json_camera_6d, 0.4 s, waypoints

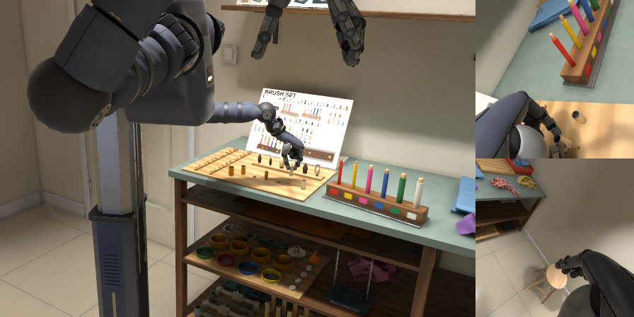R 86 -137 586, -3 94 33, 100 6 -7, 96, tips 15 -12 123, 21 106 124, 4 106 125, -13 107 122, -28 104 102. L 194 29 1628, -4 94 33, -99 1 -16, 1, tips 15 -36 124, 16 -59 125, 7 -44 67, -10 -41 60, -21 -40 54. Base. Camera 643, 3 -94 -33
{"right": {"position": [0.086, -0.137, 0.586], "rotation": [0.090, -0.329, 0.940, 0.995, 0.063, -0.074], "gripper": 0.096, "thumb": [0.015, -0.012, 0.123], "index": [0.021, 0.106, 0.124], "middle": [0.004, 0.106, 0.125], "ring": [-0.013, 0.107, 0.122], "little": [-0.028, 0.104, 0.102]}, "left": {"position": [0.194, 0.029, 1.628], "rotation": [0.151, 0.329, -0.932, -0.988, 0.015, -0.155], "gripper": 0.001, "thumb": [0.015, -0.036, 0.124], "index": [0.016, -0.059, 0.125], "middle": [0.007, -0.044, 0.067], "ring": [-0.010, -0.041, 0.060], "little": [-0.021, -0.040, 0.054]}, "base": [0.000, 0.000, 0.000]}

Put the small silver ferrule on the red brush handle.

{"right": {"position": [0.085, -0.137, 0.586], "rotation": [0.090, -0.329, 0.940, 0.995, 0.062, -0.074], "gripper": 0.096, "thumb": [0.015, -0.012, 0.123], "index": [0.021, 0.106, 0.124], "middle": [0.004, 0.106, 0.125], "ring": [-0.013, 0.107, 0.122], "little": [-0.028, 0.104, 0.102]}, "left": {"position": [0.294, -0.036, 1.564], "rotation": [-0.032, 0.327, -0.945, -0.999, -0.025, 0.025], "gripper": 0.000, "thumb": [0.016, -0.041, 0.123], "index": [0.017, -0.054, 0.124], "middle": [0.007, -0.044, 0.068], "ring": [-0.010, -0.040, 0.060], "little": [-0.021, -0.040, 0.054]}, "base": [0.000, 0.000, 0.000]}
